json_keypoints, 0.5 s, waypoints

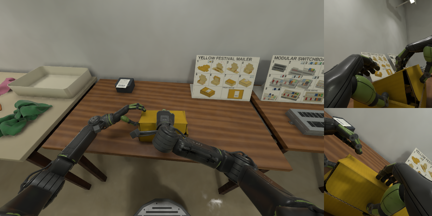R 457 3 119, 35 1 -94, 94 -3 35, 60, tips 15 12 124, 21 86 125, 4 88 125, -13 84 122, -28 85 109. L 510 113 109, -5 -91 -41, -56 36 -74, 58, tips 17 -16 122, 21 -90 126, 4 -89 126, -13 -90 122, -27 -91 109. Base. Head 0 45. Camera 99 1 587, 71 0 -71, 0 -100 0
{"right": {"points": [414.7, 2.5, 231.0, 419.2, 4.5, 104.6, 494.5, 2.3, 132.8], "thumb": [15.5, 11.5, 124.5], "index": [21.1, 86.0, 125.3], "middle": [3.8, 88.0, 125.3], "ring": [-12.6, 84.2, 121.6], "little": [-27.5, 85.0, 109.0]}, "left": {"points": [515.3, 222.1, 158.6, 487.6, 127.1, 80.4, 531.5, 98.6, 138.4], "thumb": [17.4, -16.4, 122.2], "index": [21.5, -89.5, 125.9], "middle": [4.1, -89.4, 125.5], "ring": [-12.8, -90.3, 122.1], "little": [-27.2, -90.9, 108.6]}, "base": [0.0, 0.0, 0.000], "head": [-0.001, 0.785]}

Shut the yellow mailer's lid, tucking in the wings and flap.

{"right": {"points": [417.3, 2.9, 233.5, 437.2, 4.3, 112.0, 488.4, 2.7, 132.9], "thumb": [14.8, 15.6, 124.3], "index": [21.1, 74.9, 125.3], "middle": [4.9, 70.8, 123.9], "ring": [-12.6, 82.4, 121.6], "little": [-27.4, 84.3, 109.0]}, "left": {"points": [514.8, 221.3, 148.4, 481.2, 131.0, 61.0, 537.7, 93.9, 135.4], "thumb": [2.6, 5.7, 119.5], "index": [21.4, -89.7, 125.9], "middle": [4.1, -88.7, 125.5], "ring": [-12.8, -90.5, 122.1], "little": [-27.5, -92.5, 108.7]}, "base": [0.0, -0.1, 0.000]}
